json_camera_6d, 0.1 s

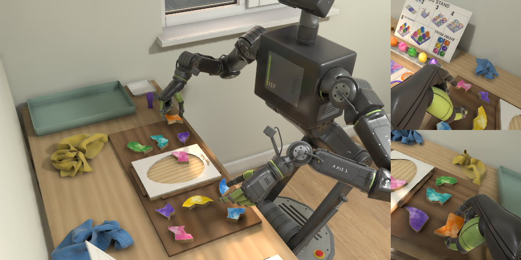R -87 -51 1615, 14 95 29, -91 24 -34, 31, tips 15 15 124, 15 78 125, 7 44 65, -10 41 57, -21 40 52. L 87 170 1162, -73 32 61, 39 -54 75, 31, tips 15 -15 125, 15 -79 125, 6 -44 74, -10 -40 66, -22 -39 59. Base. Camera 953, 0 -81 -58
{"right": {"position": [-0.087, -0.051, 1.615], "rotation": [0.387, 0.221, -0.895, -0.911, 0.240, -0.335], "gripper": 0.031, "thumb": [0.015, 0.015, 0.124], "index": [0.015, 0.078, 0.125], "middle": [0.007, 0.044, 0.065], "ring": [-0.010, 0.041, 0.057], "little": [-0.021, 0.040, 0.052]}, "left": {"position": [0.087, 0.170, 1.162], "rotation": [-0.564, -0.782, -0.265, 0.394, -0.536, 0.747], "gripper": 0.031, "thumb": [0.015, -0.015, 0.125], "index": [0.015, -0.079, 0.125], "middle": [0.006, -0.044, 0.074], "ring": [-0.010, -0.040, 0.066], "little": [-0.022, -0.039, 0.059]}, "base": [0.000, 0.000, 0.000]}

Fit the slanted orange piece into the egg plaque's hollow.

{"right": {"position": [-0.087, -0.058, 1.588], "rotation": [0.489, 0.190, -0.851, -0.854, 0.303, -0.423], "gripper": 0.016, "thumb": [0.015, 0.027, 0.123], "index": [0.016, 0.066, 0.123], "middle": [0.007, 0.045, 0.063], "ring": [-0.011, 0.042, 0.056], "little": [-0.021, 0.041, 0.051]}, "left": {"position": [0.087, 0.170, 1.162], "rotation": [-0.564, -0.782, -0.265, 0.394, -0.537, 0.746], "gripper": 0.031, "thumb": [0.015, -0.015, 0.125], "index": [0.015, -0.080, 0.125], "middle": [0.006, -0.044, 0.074], "ring": [-0.010, -0.040, 0.065], "little": [-0.021, -0.039, 0.059]}, "base": [0.000, 0.000, 0.000]}
